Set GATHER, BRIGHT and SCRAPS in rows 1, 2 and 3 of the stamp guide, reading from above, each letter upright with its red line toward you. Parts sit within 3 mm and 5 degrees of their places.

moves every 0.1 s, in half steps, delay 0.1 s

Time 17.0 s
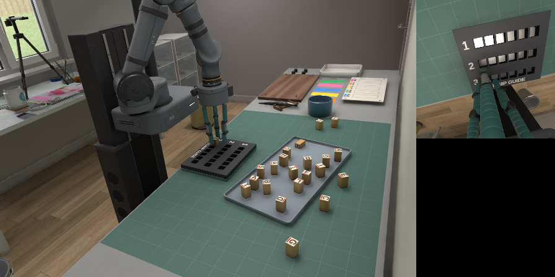C526 R494620503499600500497500400037e465496491

R557486455500518500500
R575496439500524500500
R585500429498528501500
R592500425497528499500
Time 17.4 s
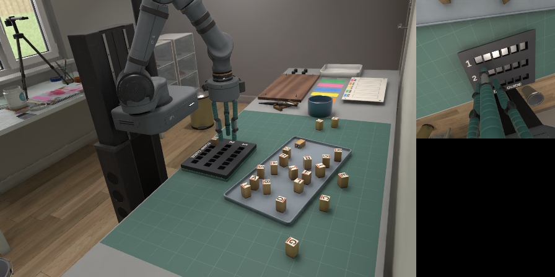C526 R507617492498600501483500402037e474498485

R594500424498528497500
R591500423498528497500
R591500423499528498500
R594502424497530499500e556538465
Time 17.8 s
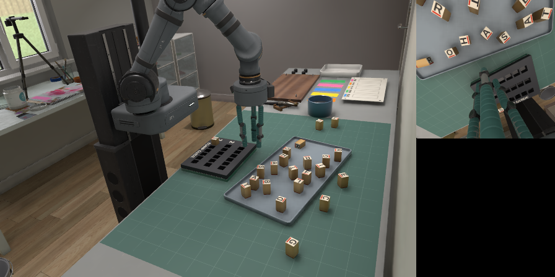C526 R526617476499600501462500407037e487504477

R594502424496530498500
R591500423498530497500
R592500425498528497500
R592502425496528498500
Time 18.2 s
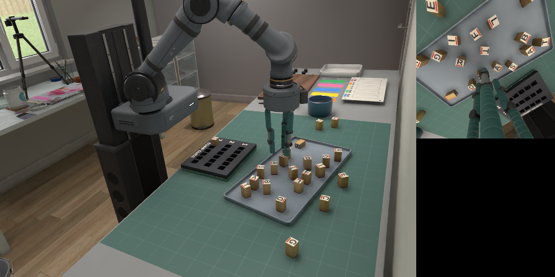C526 R546617459499600501443500418037e501513469

R583502433498526497500
R572500443498522497500
R553500458498516497500
R535500472497510499500
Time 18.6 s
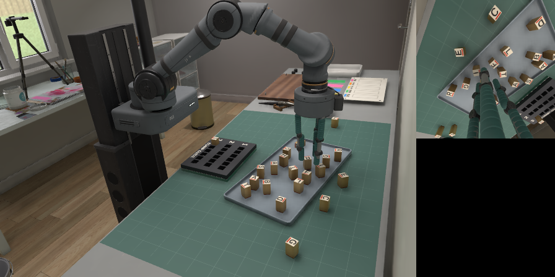C526 R563617446499600501429500429037e513523464

R517504486497506499500
R507508496
R500508500
hold
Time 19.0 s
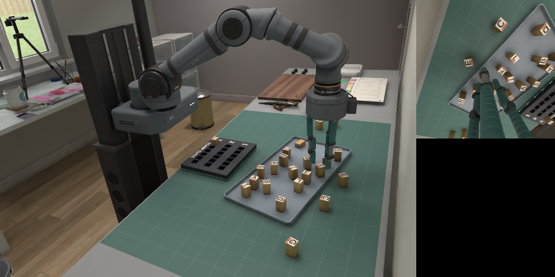C526 R566618443499600500426499432037e515525463

hold
hold
R503512501
R504524502
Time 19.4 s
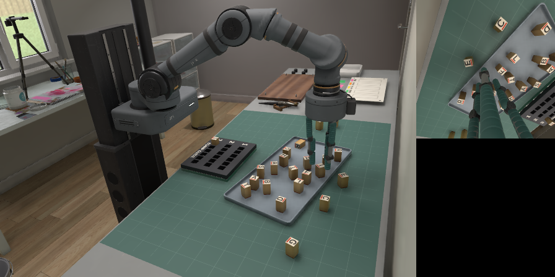C526 R566618443500600499426499432037e515525463

R502530503502500499500
R501528502
R499524498
R500516500500498500477
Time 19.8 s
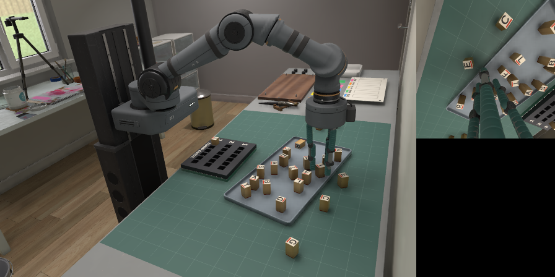C526 R566625444500600500426500432037e516528462

R500508500
hold
hold
hold
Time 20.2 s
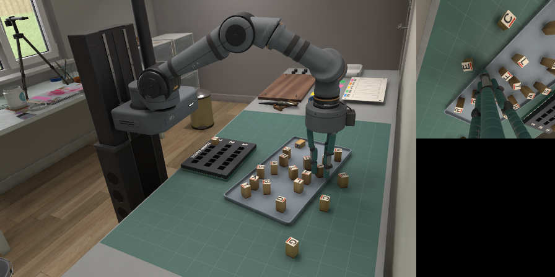C526 R566626443500600500427500432025e516529462

hold
hold
hold
R500496500
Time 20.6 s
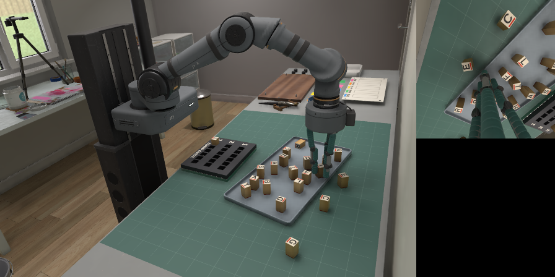C526 R566626443500600500427500432024e516529462

R500476500
R497454502500502500500
R481438510500506500500
R461436521500512500500
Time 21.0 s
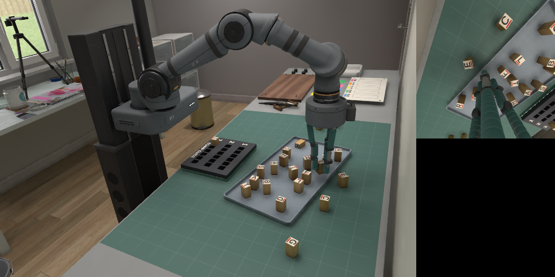C526 R566620444500600500426500432024e513523464

R435454536500520500500e434446517
R413478550501528502500
R400494556501532502500
R397498558501532502500
